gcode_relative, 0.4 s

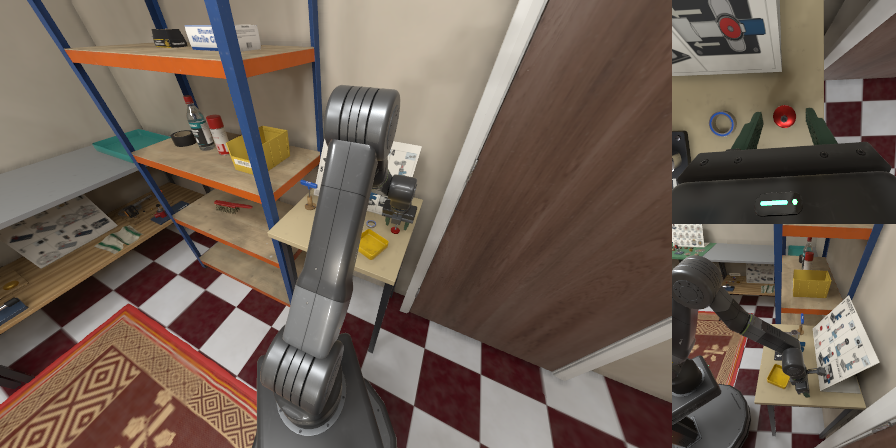R 488 -422 36, 27 -21 -94, -62 -78 0, 58. Base. Camera -79 -31 624, 72 -19 -67, -25 -97 0

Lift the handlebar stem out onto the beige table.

G91 G1 X7.5 Y17.6 Z77.8 A0.1 B0.0 C-0.5 S58.4
